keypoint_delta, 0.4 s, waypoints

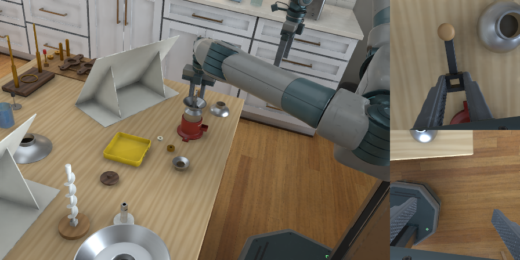R 433 533 1284, 0 100 0, 46 0 89, 128. L 108 744 1199, 2 100 4, 97 -1 -26, 28. Base. Camera 791, 9 59 81, 99 -14 0

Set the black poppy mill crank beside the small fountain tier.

R500500500500500500500500500 L500532500472501510526500496 B500500500
